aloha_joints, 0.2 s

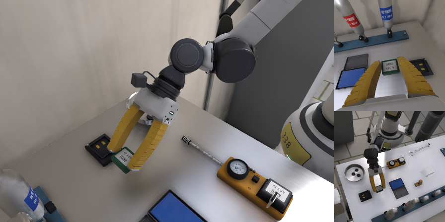R joints -1 32 144 38 57 124, 669 146 73, 54 52 -66, 71 -71 1, 49. Torso joints 109. Camera 591 448 492, -4 -73 -68, -100 4 2
[-0.020, 0.555, 2.513, 0.659, 0.993, 2.166, 0.44, 0.109]

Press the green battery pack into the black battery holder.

[0.040, 0.595, 2.477, 0.706, 1.001, 2.082, 0.36, 0.109]
